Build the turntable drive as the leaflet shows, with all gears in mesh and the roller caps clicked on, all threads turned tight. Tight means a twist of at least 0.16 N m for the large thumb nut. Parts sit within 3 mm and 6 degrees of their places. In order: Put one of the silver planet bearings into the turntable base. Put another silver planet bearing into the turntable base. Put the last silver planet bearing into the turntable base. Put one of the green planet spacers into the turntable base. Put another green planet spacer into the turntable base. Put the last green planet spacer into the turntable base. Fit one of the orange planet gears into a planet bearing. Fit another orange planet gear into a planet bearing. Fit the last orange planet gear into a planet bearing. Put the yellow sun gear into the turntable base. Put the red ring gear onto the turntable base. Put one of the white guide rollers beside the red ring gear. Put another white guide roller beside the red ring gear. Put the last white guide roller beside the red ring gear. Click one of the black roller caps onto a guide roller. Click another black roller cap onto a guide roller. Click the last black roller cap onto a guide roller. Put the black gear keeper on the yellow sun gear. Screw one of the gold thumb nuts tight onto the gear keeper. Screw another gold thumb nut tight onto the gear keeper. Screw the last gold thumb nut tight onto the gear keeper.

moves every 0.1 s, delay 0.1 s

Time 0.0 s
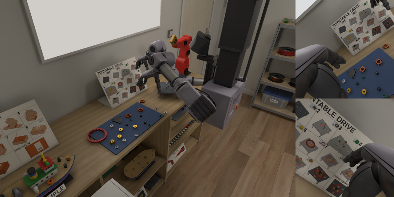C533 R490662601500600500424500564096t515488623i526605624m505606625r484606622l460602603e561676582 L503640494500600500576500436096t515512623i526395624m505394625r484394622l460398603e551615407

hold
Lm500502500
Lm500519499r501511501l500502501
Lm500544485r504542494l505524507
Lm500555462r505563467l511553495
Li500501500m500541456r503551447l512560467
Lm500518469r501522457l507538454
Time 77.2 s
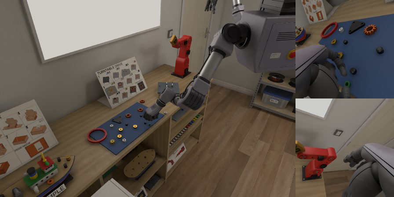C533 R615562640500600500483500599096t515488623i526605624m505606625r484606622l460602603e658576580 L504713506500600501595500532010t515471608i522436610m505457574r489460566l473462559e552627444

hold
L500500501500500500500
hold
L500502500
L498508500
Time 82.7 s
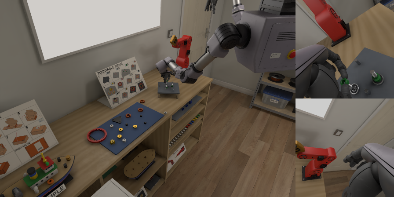C533 R615562640500600500483500599096t515488623i526605624m505606625r484606622l460602603e658576580 L540700620502600505460506409003t516467608i522443609m505456566r488459559l472461553e563639526

L500506500
L500505500
L500506500
L500506500
L500506500
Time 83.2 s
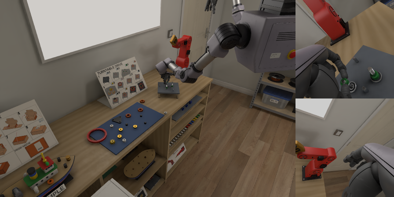C533 R615562640500600500483500599096t515488623i526605624m505606625r484606622l460602603e658576580 L540703620502600505460506409003t516467608i522443609m505456566r488459559l472461553e563638527

L500506500
L501506500
L500505500
L500505500
L500504500
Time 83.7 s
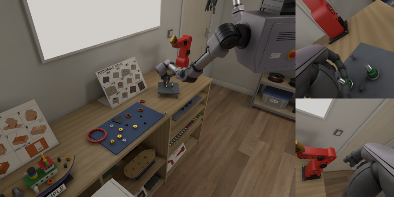C533 R615562640500600500483500599096t515488623i526605624m505606625r484606622l460602603e658576580 L540706620502600505460506409003t516467608i522443609m505456566r488459559l472461553e564638528

L500503500
hold
hold
hold
Lt500498499i500502499
Lt500499500i500501500
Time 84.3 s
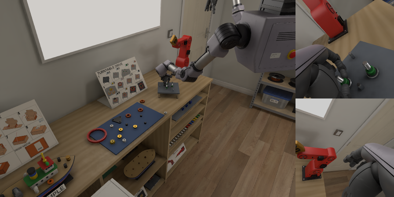C533 R615562640500600500483500599096t515488623i526605624m505606625r484606622l460602603e658576580 L540707620502600505460506409003t516467608i522443609m505456566r488459559l472461553e564637528

Lt500501500i500499500
hold
Lt500501500i500499500
Lt500502500i500499500
Lt500505500i500496499
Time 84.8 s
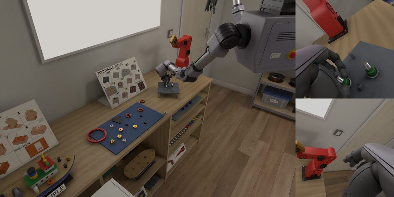C533 R615562640500600500483500599096t515488623i526605624m505606625r484606622l460602603e658576580 L540707620502600505460506409005t515469608i522441610m505456566r488459559l472461553e564637528

Li500496500
Lt500502500i500496500m500500503r500501503l500501502
Lt500499500m500501505r500501505l500501504
L500497500m500500506r500501505l500501504
L500491500m500500504l500501503
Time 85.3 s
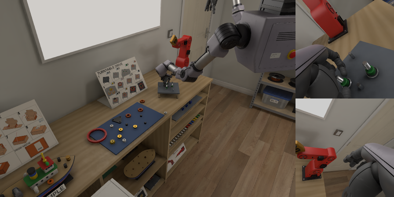C533 R615562640500600500483500599096t515488623i526605624m505606625r484606622l460602603e658576580 L540707620502600505460506409011t515472608i522437609m505456569r489460561l473462555e564637528

L500485500
L500480500m500500501r500500501l500500501
L500476500499500500500m500500501r500500501l500500501
L500475500497500501500m500500501r500500501
L500476501496500502500m500500501r500500501l500500501
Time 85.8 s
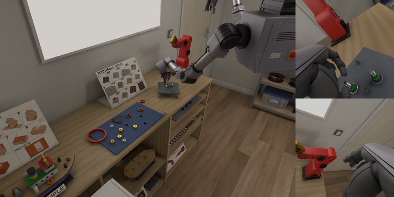C533 R615562640500600500483500598096t515488623i526605624m505606625r484606622l460602603e658576580 L540699620502600505460505409010t516471608i522436609m505456573r489460565l473462559e563639525

L500481501
L500487501498500501500
L500494500
hold
hold
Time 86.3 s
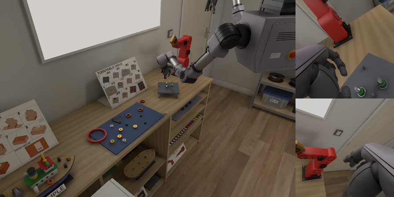C533 R615562640500600500483500599096t515488623i526605624m505606625r484606622l460602603e658576580 L540690620500600500460500409010t516471608i522436609m505456574r489460566l473462559e563638526

hold
L500500500
hold
Lt500502503i500497504
Lt499510511i501486513
Lt499523516i502471516
Lt500531513i503467510
Lt501529504i503475501
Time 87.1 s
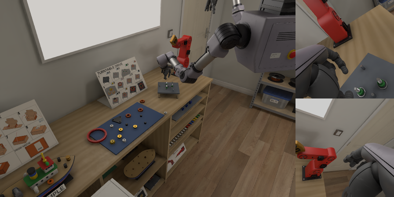C533 R615562640500600500483500599096t515488623i526605624m505606625r484606622l460602603e658576580 L540690620500600500460500409029t515482619i523421623m505456574r489460566l473462559e563638526

Li501488498
Lt500509498
hold
hold
L492500494500498500500t500492501i499507501
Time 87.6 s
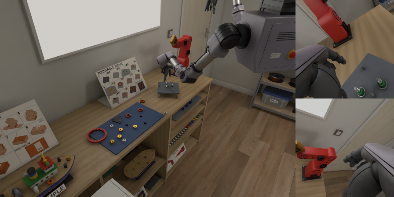C533 R615562640500600500483500599096t515488623i526605624m505606625r484606622l460602603e658576580 L540690620500600500460500409072t515512623i526395624m505456574r489460566l473462559e563638526

L482499486500496500500t500488501i499511501
L470499476500493500500t500489501i499513501
L461500469500491500500t500491500i499511500
L457501465500490499500t500491500i499510500
L454502463500489499500t500489500i499510500
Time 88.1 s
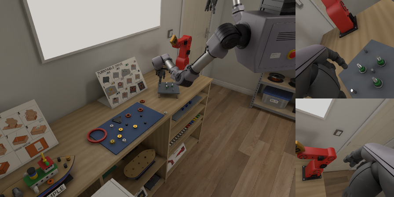C533 R615562640500600500483500598096t515488623i526605624m505606625r484606622l460602603e658576580 L526690609500600500470500404049t515498624i524411626m505456574r489460566l473462559e555639516

L454507463500489500500t500489500i500505500
L455513463500489500500t500495500i500505500
L456521464500490500500t500497500i500504500
L458526467500490500500t500498500
L463531471500491500500i500502500
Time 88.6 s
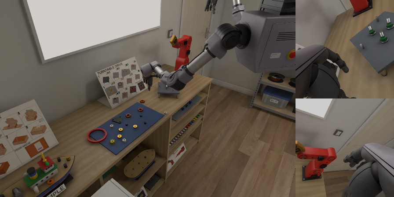C533 R615562640500600500483500598096t515488623i526605624m505606625r484606622l460602603e658576580 L502697589500600500490500401034t515487624i523421626m505456574r489460566l473462559e540633499

L468533474500492500500t499500500i500502500
L476527481500494501500t500495499i499507499m500500499r500500499l500500499
L484520487500496501500t500501500i500501500m500500501r500500501l500501500
L493510494t500499500i500498500l500500501
Lm500500501r500500501l500500501
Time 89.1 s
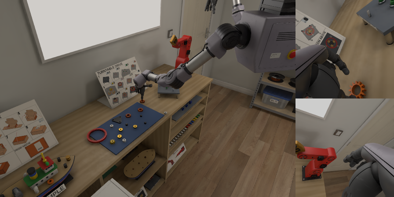C533 R615562640500600500483500599096t515488623i526605624m505606625r484606622l460602603e658576580 L488710579501600500501500400029t515485624i523425625m505456574r489460566l473463559e538631500

hold
hold
L500507501
L500513501
L501515502
L500514501t500499500i500501500
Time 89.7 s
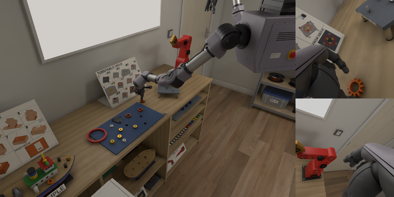C533 R615562640500600500483500599096t515488623i526605624m505606625r484606622l460602603e658576580 L488714579500600500501500400030t515484624i523422625m505456575r489460567l473463560e539631503

L500512500t500496500i500503500m500500499r500500499l500500499
L500508500t500492499i499508499m500500497r500500497l500500498
L500505500t500498500i500502500m500500499r500500499l500500499
L500504500t500497500i500503500m500500501r500500501l500500501
Lt500498501i500503501l500500501
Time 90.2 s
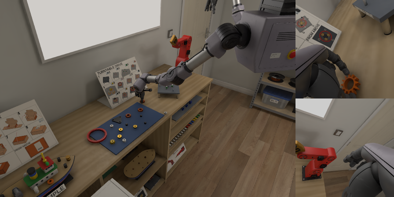C533 R615562640500600500483500599096t515488623i526605624m505606625r484606622l460602603e658576580 L488719579500600500501500400022t515479624i523428625m505456573r489460564l473463558e540630510

Lt500497500
Lt500496500i500505500
hold
Lt501491498i499509497m500500497r500500497l500500498
Lt502486497i499513496
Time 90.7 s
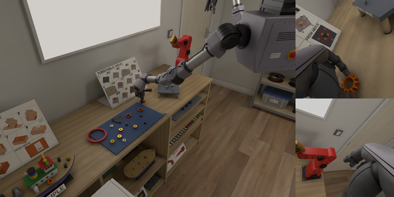C533 R615562640500600500483500598096t515488623i526605624m505606625r484606622l460602603e658576580 L488719579500600500501500400020t515478625i523430626m505456574r489460566l473463560e540630510

Li499513496m500500497r500500497l500500497
Lt502485497i499513497m500500497r500500497
L499498500m500500497r500500497l500500498
L499488500m500500497r500500497l500500498
L502476501i499515496m500500497r500500497l500500498
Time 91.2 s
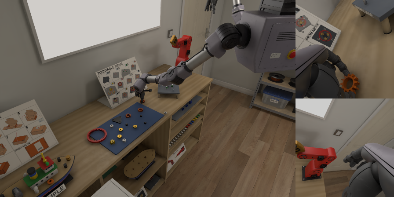C533 R615562640500600500483500599096t515488623i526605624m505606625r484606622l460602603e658576580 L488719579500600500501500400018t514476624i522431625m505456569r489460561l473462556e540630510

L511464505500501500500
L522456511500502500500t503485497m500500497r500499497l500499498
L534454518500503500500
L542459522500503499500m500500497l500499498
L550468527500504499500m500499498r500499499l500499498
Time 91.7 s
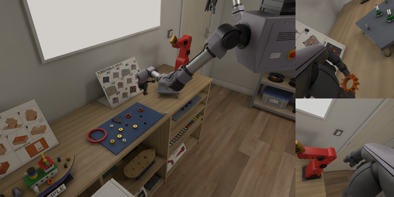C533 R615562640500600500483500598096t515488623i526605624m505606625r484606622l460602603e658576580 L496700583499600500499500400017t514476624i522431625m505456565r488459557l473462553e538632494

L552479528500504499500
L556488530500504499500
L557496531500504499500
L557500531500505500500
L556500531500505500500
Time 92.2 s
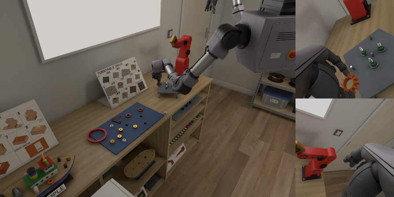C533 R615562640500600500483500599096t515488623i526605624m505606625r484606622l460602603e658576580 L525690598500600500492500400018t514476624i522431625m505455563r488458556l472461551e551641499

L551500527500504500500
L545502524500503500500
L530510516500503500500
L516515509
L505511502
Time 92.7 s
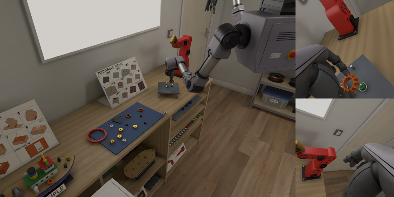C533 R615562640500600500483500599096t515488623i526605624m505606625r484606622l460602603e658576580 L550691611500600500485500401018t514476624i522431625m505455563r488458556l472461551e573647513

hold
hold
hold
hold
L500501500500499500500
L499502500
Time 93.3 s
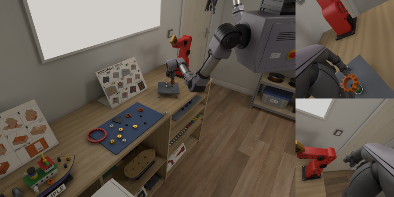C533 R615562640500600500483500599096t515488623i526605624m505606625r484606622l460602603e658576580 L551694612500600500484500401018t514476624i522431625m505455563r488458556l472461551e574647513

L500504500
L500505500
L500506500
L500506500
L500506500
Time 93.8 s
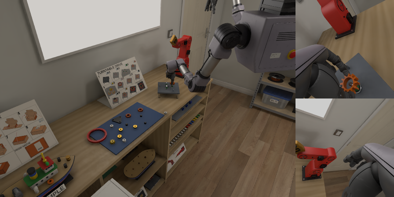C533 R615562640500600500483500599096t515488623i526605624m505606625r484606622l460602603e658576580 L551697612500600500485500401018t514476624i522431625m505455563r488458556l472461551e575648513

L500505500
L500505500
L500506500
L500506500
L500505500
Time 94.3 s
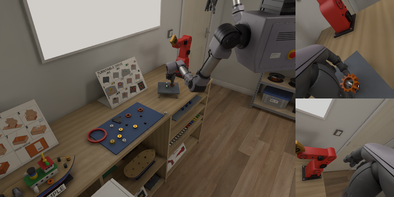C533 R615562640500600500483500599096t515488623i526605624m505606625r484606622l460602603e658576580 L551700612500600500485500401018t514476624i522431625m505455563r488458556l472461551e575648514

L500505500
L500505500
L500505500
L500504500
L500503500
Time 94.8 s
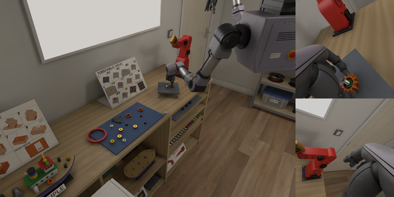C533 R615562640500600500483500599096t515488623i526605624m505606625r484606622l460602603e658576580 L551703612500600500485500401018t514476624i522431625m505455563r488458556l472461551e575648514

L500503500
L500503500t504484496r500499500l500499500
L500503500
hold
L500501500
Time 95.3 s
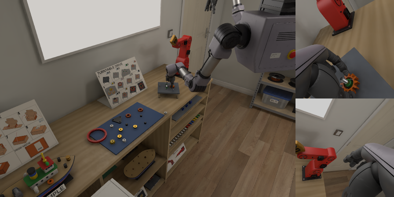C533 R615562640500600500483500599096t515488623i526605624m505606625r484606622l460602603e658576580 L551704612500600500485500401018t515476624i522431625m505455563r488457556l472460551e576648514

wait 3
Lt501492498i499508498
Lt499500500i500501500
Lt500501500i500499500
hold
Lt501500500i500499500
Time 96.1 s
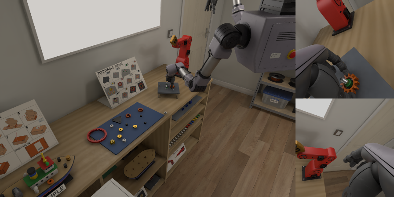C533 R615562640500600500483500599096t515488623i526605624m505606625r484606622l460602603e658576580 L551704612500600500485500401021t515478625i523430626m505455563r488457556l472460551e576648514

Lt500501500i500499500
Lt500505500i500495500m500500501
Lt500506500i500494500m500501505r500502504l500501504
Lm500500506r500503506
Lt500501500i500499500m500500506r500503507l500501504
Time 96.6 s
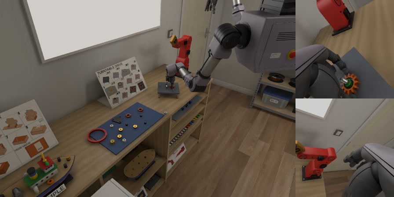C533 R615562640500600500483500599096t515488623i526605624m505606625r484606622l460602603e658576580 L551704612500600500485500401028t515483625i523424626m505456566r488458558l472461553e576648514

L500496500i500501500m500500506r500501506l500501504
L500489500m500501505l500501504
L500481500l500501503
L500475500
L497474497500499500500t500502500i500498500
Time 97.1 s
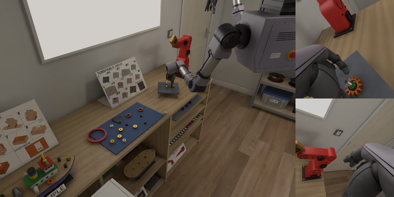C533 R615562640500600500483500599096t515488623i526605624m505606625r484606622l460602603e658576580 L551698612500600500485500401028t515483625i523424626m505457574r489460565l473462559e575648513

L492477492
L484484483500498499500r500500501
L473492473500496499500
L464498464500494500500
L460501460500494500500
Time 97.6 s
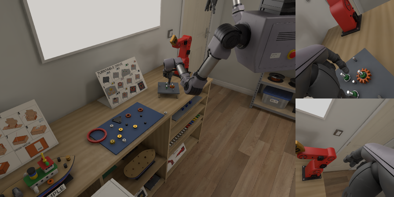C533 R615562640500600500483500598096t515488623i526605624m505606625r484606622l460602603e658576580 L542689603500600500490500400030t515484625i523422626m505457574r489460566l473462559e567647505

L458502458500494500500
L458503458500494500500
L459506458500494499500
L459509459500494499500
L458512459500494500500
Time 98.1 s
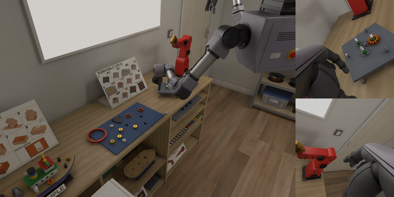C533 R615562640500600500483500599096t515488623i526605624m505606625r484606622l460602603e658576580 L520692580500600500502500400030t515485625i523422626m505457574r489460566l473462559e545637481

L460516459500494500500
L460519459500494500500
L461521461500494500500
L463522463500494501500
L464522464500494501500
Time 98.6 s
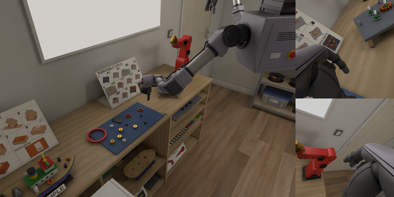C533 R615562640500600500483500599096t515488623i526605624m505606625r484606622l460602603e658576580 L498701559500600500513500401030t515485625i523422626m505457574r489460566l473462559e532622467

L470519469500495500500
L477513478500497500500
L487509486499498500500
hold
L499501499
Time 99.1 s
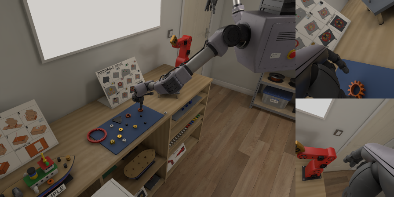C533 R615562640500600500483500599096t515488623i526605624m505606625r484606622l460602603e658576580 L486709546500600500519500402030t515485625i523422626m505457574r489460566l473462559e529618466

hold
hold
L499507500
L498513500500501500500
L500515500
L500515500t500499500i500501500
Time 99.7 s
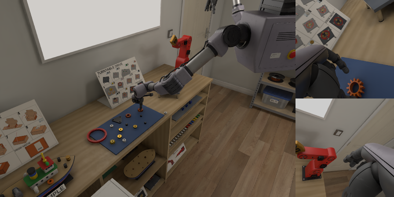C533 R615562640500600500483500599096t515488623i526605624m505606625r484606622l460602603e658576580 L485712546500600500519500402030t515485625i523422626m505457574r489460566l473462559e531621468

L500512500
L500508500t500498500i500502500
L499505500t500495500i500505500
L500503500t500495500i500505500
Lt500495500i500505500
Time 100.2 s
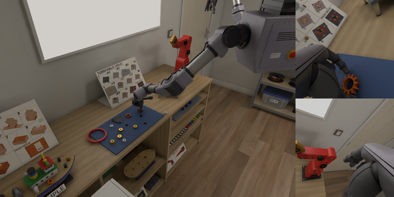C533 R615562640500600500483500599096t515488623i526605624m505606625r484606622l460602603e658576580 L485717546500600500519500402027t515482625i523425626m505457574r489460566l473462559e533625471

Lt500496500i500505500
Lt500496500i500506500
Lt500498499i500503499
Lt501492498i500508498m500500499r500500498l500500499
Lt501486497i499512496m500500497r500500497l500500497
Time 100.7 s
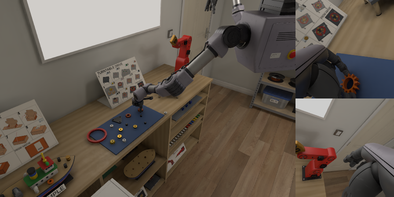C533 R615562640500600500483500599096t515488623i526605624m505606625r484606622l460602603e658576580 L485717546500600500519500402020t515479625i523430626m505457574r489460566l473462559e533625472

Lt501485497i499513496
Li499514496m500500497r500500497
L500498500t503486497m500500497r500500497l500500498
L500490500i499513497m500500497l500500498
L501480501m500500497r500500497l500500498
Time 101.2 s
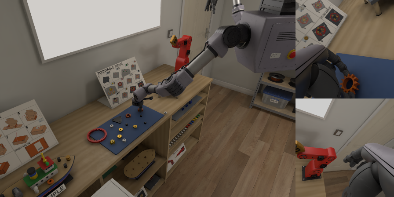C533 R615562640500600500483500599096t515488623i526605624m505606625r484606622l460602603e658576580 L485717546500600500519500402018t514477624i522432625m505457570r489460562l473462556e533625471

L507471508500497500500m500500497l500499498
L515466517500494500500t503485497i499514496m500500497r500499497l500499498
L526471528500491500500
L535476537501488500500m500499497r500499498l500499498
L539479542501486500500
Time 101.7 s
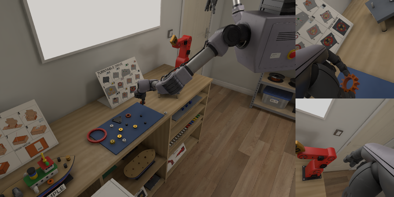C533 R615562640500600500483500599096t515488623i526605624m505606625r484606622l460602603e658576580 L491703553500600499526499404017t514476624i522432625m505457565r488459558l473461553e531620465

L539479543500485500500
L539481543500485500500i499515496m500499499r500499499l500499499
L540484544500485500500
L540487544500485500500
L540491545500485500500
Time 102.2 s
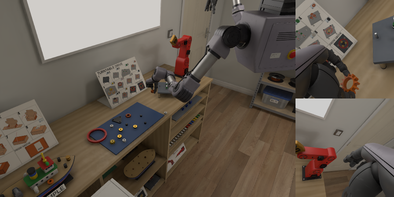C533 R615562640500600500483500599096t515488623i526605624m505606625r484606622l460602603e658576580 L512692576500600500552500414018t514476624i522432625m505455563r488458556l472460551e548639476

L541496545500485500500
L542498545500485500500
L538500540500486500500
L531504533500489501500
L520510522500493501500
